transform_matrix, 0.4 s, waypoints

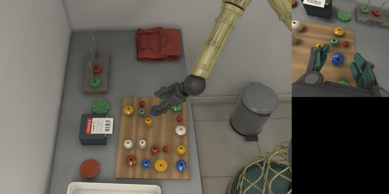R 769 -116 86, 61 -2 -79, -3 -100 0, 72. Base. Camera 688 595 1234, 10 -54 -84, -98 -18 -1
matrix: 0.791 -0.029 0.611 0.769 -0.022 -1.000 -0.020 -0.116 0.611 0.003 -0.792 0.086; gripper: 0.072
base: 0.000 0.000 0.000

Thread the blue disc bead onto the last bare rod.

matrix: 0.791 -0.028 0.611 0.787 -0.021 -1.000 -0.019 -0.117 0.612 0.003 -0.791 0.039
